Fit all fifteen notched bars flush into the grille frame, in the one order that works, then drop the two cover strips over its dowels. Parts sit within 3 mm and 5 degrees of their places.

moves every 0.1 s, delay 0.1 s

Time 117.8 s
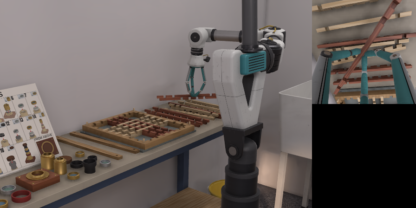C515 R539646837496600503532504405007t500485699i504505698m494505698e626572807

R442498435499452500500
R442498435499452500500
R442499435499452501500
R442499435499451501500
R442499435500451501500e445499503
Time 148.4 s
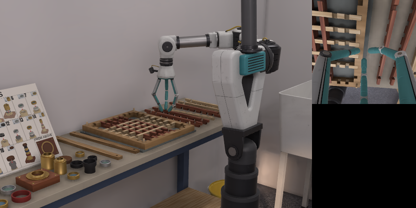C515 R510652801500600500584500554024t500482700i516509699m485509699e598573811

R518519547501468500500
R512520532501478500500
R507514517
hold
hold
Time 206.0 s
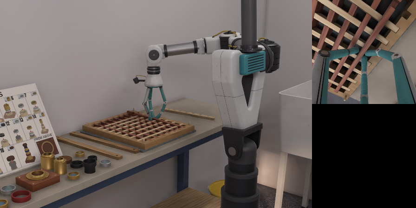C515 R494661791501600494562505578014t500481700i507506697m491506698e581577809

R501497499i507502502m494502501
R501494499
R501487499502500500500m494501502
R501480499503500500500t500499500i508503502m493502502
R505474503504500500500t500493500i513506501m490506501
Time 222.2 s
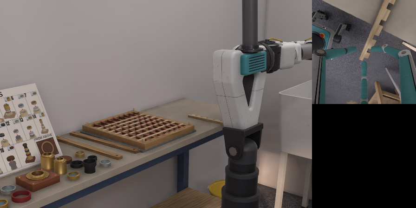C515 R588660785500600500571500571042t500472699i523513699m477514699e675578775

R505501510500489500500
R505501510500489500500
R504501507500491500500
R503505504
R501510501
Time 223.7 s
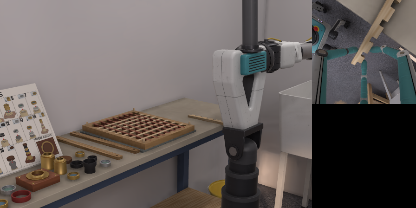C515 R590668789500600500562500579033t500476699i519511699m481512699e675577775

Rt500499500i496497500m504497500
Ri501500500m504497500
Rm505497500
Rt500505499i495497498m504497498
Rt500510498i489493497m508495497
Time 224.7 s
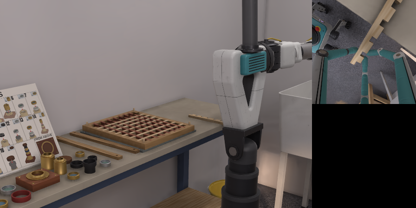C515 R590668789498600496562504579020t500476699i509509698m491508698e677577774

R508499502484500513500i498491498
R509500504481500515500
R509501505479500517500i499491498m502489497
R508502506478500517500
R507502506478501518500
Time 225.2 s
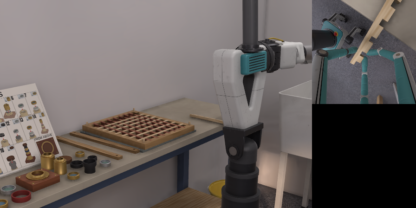C515 R592668789479594472558535574019t500476699i509507698m491507698e682578766

R506503506479501518500t500514496i500491499m501490498
R506503505479501518500e496509505
R505504505479500518500t500513497i492494497m507494497e493510511
R504505504478500518500e489510517
R504505504478500517500e482505524
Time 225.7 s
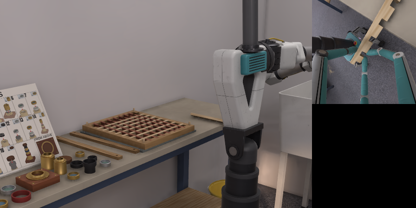C515 R593669789457571444544570556015t500477699i503506696m493510697e681581768

R503505503478500517500e477499530
R503505503479500517500e472496537
R503506503479501517500e466497541
R502506502479501518500e461502543
R501507502479501518500
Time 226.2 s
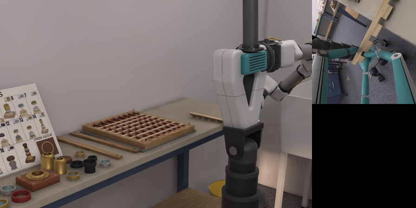C515 R593669790444540428525592531015t500477699i503505696m493510697e670580781

R501507502479501517500
R500507501481501516500e454527535
R500506500483501514500e459532528
R500504499486500512500e468531518
R499502498490500508500i500496499
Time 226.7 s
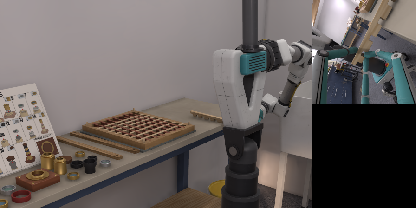C515 R593670790438510422506600508014t500477699i503505696m493510697e655588793

R499501498494500505500t500507498i505499501m500494499
Rt500500499i514505502m490500501
Rt500496500i520508504m484503502
Rt500496500i520507503m483504502
Rt500497501i512505502m488504502
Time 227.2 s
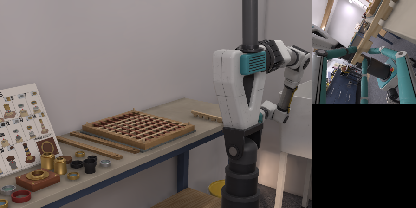C515 R593670790438505422503600504041t500473699i523513699m477513699e652592794

Ri504502500m496502500
Rt500494500i505503500m495503500
Ri503502500m497502500
hold
R501498499
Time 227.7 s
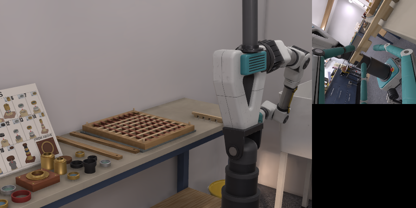C515 R593670790438505422503600504054t500466699i528516700m471516700e652592794

R504498503
R508498508
R512498514
R514497517e493515501
R514491517e497512499
R512483514
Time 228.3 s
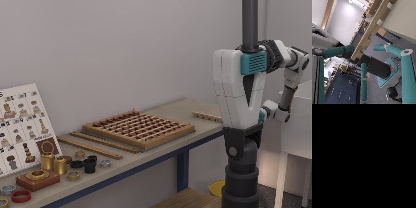C515 R597670795438505422503600504054t500466699i528516700m471516700e651594795

R508474508
R504467503501500500500t500503500i497499500m503499500
R501471499503500498500t500505500i496498500m505498500
R499479497507500495500t500505500i496498500
R497484495513500490500i496498499m504498499
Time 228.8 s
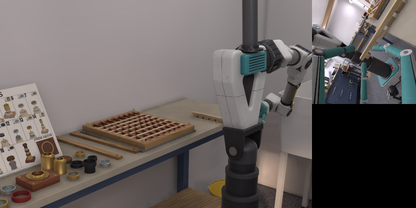C515 R599661798438507422504600505046t500470699i525515699m475515700e657588792

R495484493520500484500t500507499i491494498m509495498
R494480490527500478500t500501500i500499500m500499500
R492478488532500474500i503501501m498501501
R490477486536500472500
R489477486537500472500
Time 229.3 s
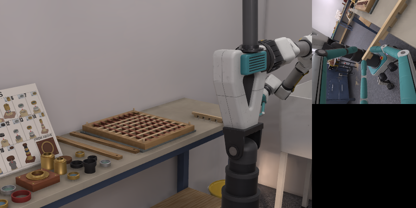C515 R598657795445544429528590534040t500473699i523513699m477513699e673571778

R488477486538500472500m499501500
R488478485538500472500e520469465
R488479484537500471500
R487481484537500472500
R488483485534500474500
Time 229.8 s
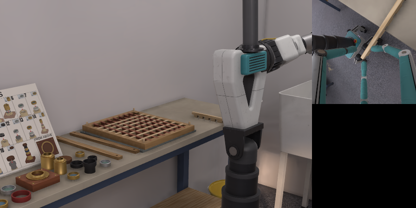C515 R594652791476591467556541572042t500473699i524513699m476514700e681558765

R489486487531500477500
R492489490524501482500
R494493493517501487500
R497495496510501493500
hold
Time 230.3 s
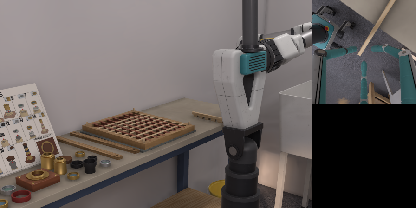C515 R593648790499600498562502579042t500473699i524513699m476514700e677555769

hold
hold
hold
R495499502t500502500i497499500m503498500
R489499507t500505500i496498500m504497500
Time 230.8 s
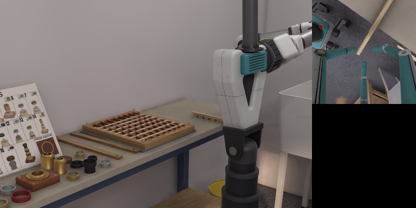C515 R593648790500600500562500578041t500473699i524513699m477514700e677556770

R476499518i496498500m504497500
R465501527t500505500i496498500m504497500
R456509534t500505500i496498500m505498500
R455519535t500502499i497499499m503499499
R462526529t500506498i492495497m508496497
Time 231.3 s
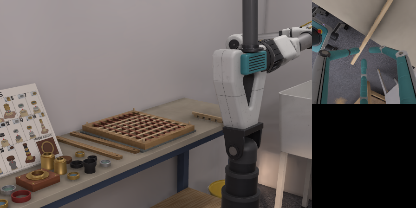C515 R580651800500600499562501579025t500481699i517510699m484510699e667567784

R472528520t500501500i499499500m501499500
R484521510t500504500i496497499m505497499
R492512504t500506499i492496498m508495498
Rt500498501i502501501m497501501
R499500499501500500500
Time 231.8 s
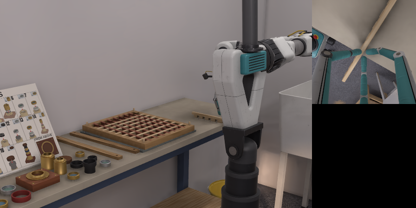C515 R573659806500600499562500578015t500485699i512507698m489506698e660575791

hold
hold
R500503499
R500508499
R500512499
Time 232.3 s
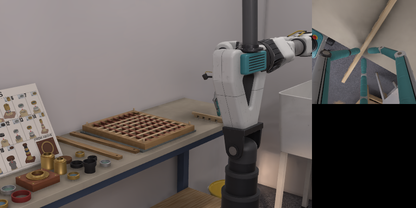C515 R573660806500600500562500578023t500482700i515509699m484509699e660575791

R500513499
R500511498
R500509498
hold
R500503499
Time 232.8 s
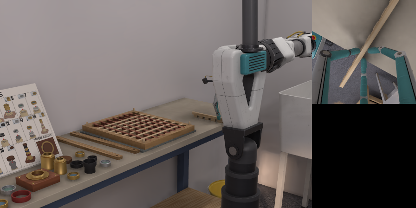C515 R573664806500600500562500578023t500482700i515509699m484509699e659576791

hold
hold
hold
Rt500505500i496498500m504498500
hold
Rt500505500i496498500m504498500
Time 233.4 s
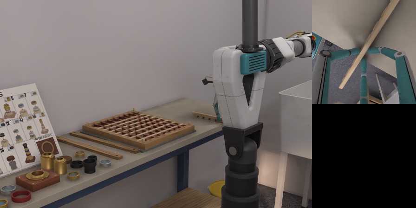C515 R573665806500600500562500578018t500485700i513508699m487508700e659576791

Rt500500499i496497500m499500500
Ri496497500m499500500
Ri500499500
Rt500507498i497497498m506496498
Rt500511497i492494496m511493496
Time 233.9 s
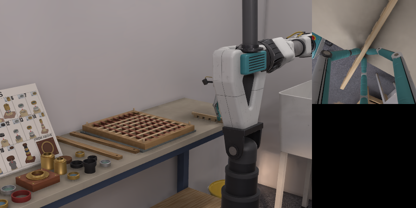C515 R573665806500600500562500578016t500485699i511507700m487508699e659576791

Rt500513496i488492494m514491494
Ri489491495m509492496
R499497498i492492496m508493496
R499494498m507493497
R499489498
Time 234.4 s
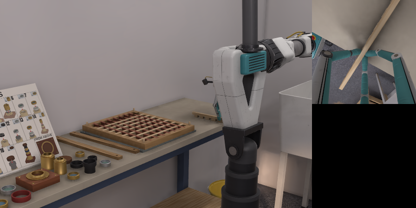C515 R573665806500600500562500578008t500486699i505506697m494506697e659576791

R500482499
R500476499
R500471499
R500470498
R500472498
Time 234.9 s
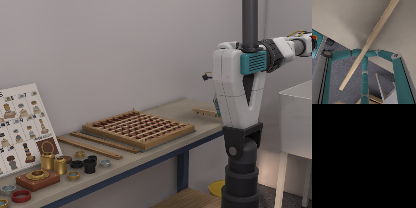C515 R573657806500600500562500578007t500486699i505506697m495506697e660574790

R500478498
R500486499
hold
hold
hold
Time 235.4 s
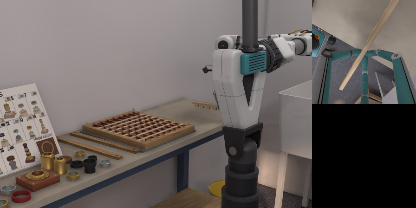C515 R573651806500600500562500578007t500486699i505506697m495506697e660574790

hold
R494493497499503501500
R485488496499506502500
R468485494498513503500
R452487491498518504500
R435491489499524504500
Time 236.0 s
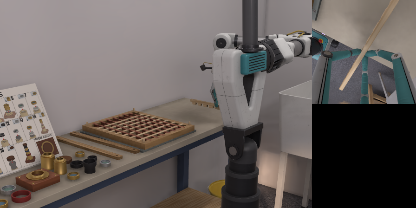C515 R563647804497600498572504569007t500486699i505506697m495506697e655578794

R424495486499529504500e437539532
R417497484500532503500
R414498483500533502500
R413498483500533501500
R413498483501533501500
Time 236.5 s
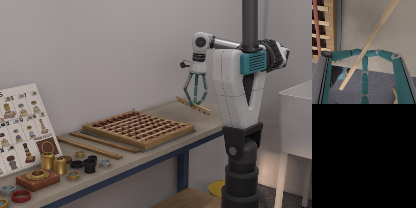C515 R531647799493600499594507534007t500486699i505506697m495506697e625594806

R413498483501533501500
R413498483501533501500e411508504
R413498483501533501500e414497500
R413499483501533500500
R413498483501533500500e416487489
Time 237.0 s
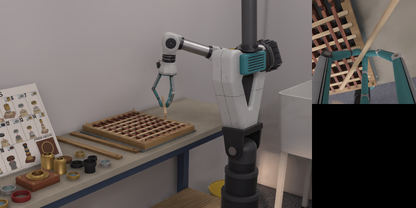C515 R497647794494600503599506490007t500486699i505506697m495506697e589597808

R414498483500533501500e418486483
R414498484501533501500
R415499484501533501500
R420506485501531501500
R428512486501527501500
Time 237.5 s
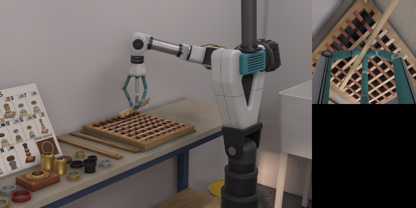C515 R464648788496600505586506449007t500486699i505506697m495506697e556592798

R445518489501521501500
R462519492501515501500
R479514495
hold
hold
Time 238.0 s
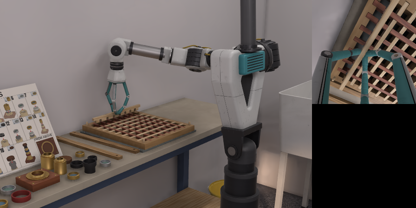C515 R451654786497600506576506436007t500486699i505506697m495506697e542593789

hold
hold
R501503498
R501507498
R501511498499500500500
R500512498
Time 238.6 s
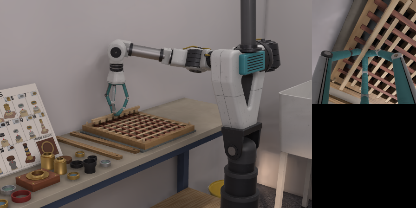C515 R451656786496600506576507435007t500486699i505506697m495506697e542594789

R500511499
R500509498
R500508498
R500506498
R500505499
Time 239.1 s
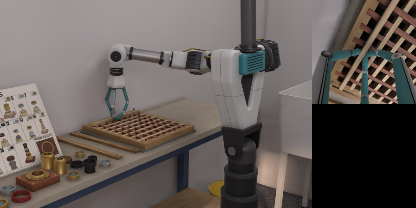C515 R451660785497600505576506435007t500486699i505506697m495506697e542596789

R500504499
hold
hold
hold
Rt500509498i494494498m505494498
Rt500503499i498498499m502498499
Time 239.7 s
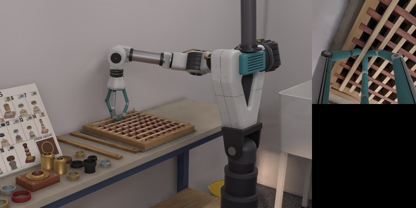C515 R451661786496600505576506435008t500486699i505507698m495506697e543597789

Rt500499500i501500500m499500500
Rt500499500i501500500m499501500
Rt500498500i502501500m498501500
Rt500498500i502501500m497501501
Ri503501500m496501501
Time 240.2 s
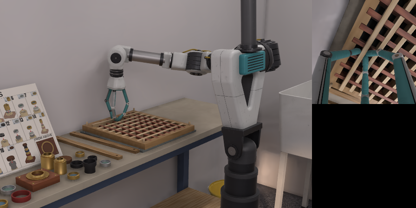C515 R451661786497600505576506435012t500483699i507508697m495508697e542597788

Rt500500499
Rt500501500m495501501
R500497499t500501500i503501501
R500493499m494501501
R500487499i503501501
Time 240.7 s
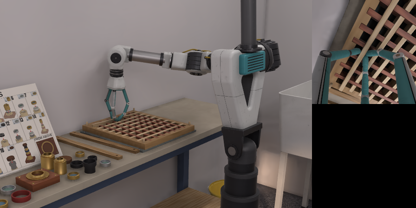C515 R451660786497600505576506435015t500484699i509509698m491508697e542596788

R500483498m495501501
R501484498i503501500
Rt500499500i504500501m497501501
R501495499500500499500i504500501
Ri503500501m498500501
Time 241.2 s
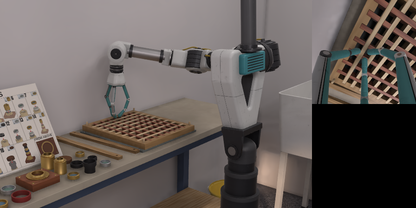C515 R451656786497600505576506435020t500483699i513509698m487509698e542594789

Rt500499500i502500501m498500501
R500499498
R500498497t500496501i504502501m496501501
R499491494500496500500t500491500i508504500m492504500
R498484489499491499500t500490500i509505500m491505500
